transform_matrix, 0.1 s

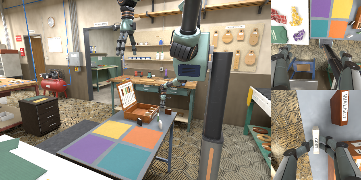R 377 -612 857, 0 0 -100, 3 100 0, 11, tips 0 -13 145, 12 15 146, -12 14 147. L 315 326 1462, 0 0 -100, 0 -100 0, 126, tips 0 75 145, 12 -74 147, -12 -74 147. Base. Camera -45 986 1458, 42 -87 -24, -90 -44 0
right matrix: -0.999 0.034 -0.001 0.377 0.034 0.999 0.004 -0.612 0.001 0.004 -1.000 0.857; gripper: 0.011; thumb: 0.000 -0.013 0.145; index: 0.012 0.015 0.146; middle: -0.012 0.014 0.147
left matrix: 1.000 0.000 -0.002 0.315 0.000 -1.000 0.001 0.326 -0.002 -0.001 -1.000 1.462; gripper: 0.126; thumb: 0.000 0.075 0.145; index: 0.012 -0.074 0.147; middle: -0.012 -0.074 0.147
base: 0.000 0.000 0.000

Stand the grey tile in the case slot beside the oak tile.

right matrix: -0.999 0.033 0.000 0.377 0.033 0.999 0.004 -0.612 0.000 0.004 -1.000 0.857; gripper: 0.000; thumb: 0.000 0.003 0.138; index: 0.012 0.003 0.142; middle: -0.012 0.000 0.141
left matrix: 1.000 0.000 -0.001 0.315 0.000 -1.000 0.000 0.326 -0.001 0.000 -1.000 1.462
